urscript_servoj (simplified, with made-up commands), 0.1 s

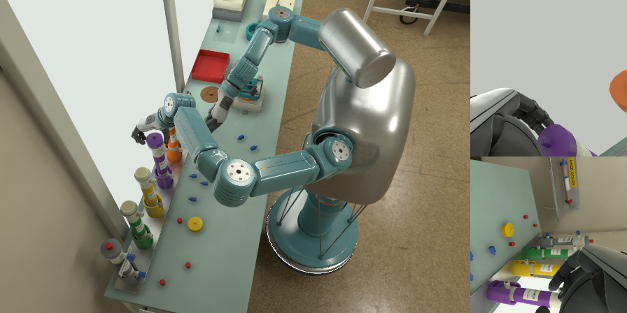R joints 102 6 -88 96 64 -47 -14, 494 161 259, 60 14 -79, -21 98 1, 14, tips 18 27 107, 17 67 107, 6 44 74. L joints 122 50 -107 94 72 -71 63, 610 302 282, -1 0 -100, -96 -27 1, 57, tips 15 -11 125, 21 -83 125, 4 -82 125. Torso joints 259. Base. Camera 136 873 1254, 18 -52 -83, -93 -37 3
right: servoj([1.7867, 0.1041, -1.5434, 1.6750, 1.1192, -0.8231, -0.2448])
right: rq_move(219)
right: set_thumb([0.018, 0.027, 0.107])
right: set_index([0.017, 0.067, 0.107])
right: set_middle([0.006, 0.044, 0.074])
left: servoj([2.1355, 0.8725, -1.8687, 1.6440, 1.2588, -1.2430, 1.1028])
left: rq_move(105)
left: set_thumb([0.015, -0.011, 0.125])
left: set_index([0.021, -0.083, 0.125])
left: set_middle([0.004, -0.082, 0.125])
set_torso([0.259])
set_base([0.000, 0.000, 0.0000])

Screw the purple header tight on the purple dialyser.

right: servoj([1.7844, 0.1039, -1.5446, 1.6729, 1.1188, -0.8208, -0.2464])
right: rq_move(218)
left: servoj([2.1465, 0.7342, -1.9106, 1.5726, 1.2257, -1.4771, 1.5376])
left: rq_move(103)
set_base([0.000, 0.000, -0.0001])
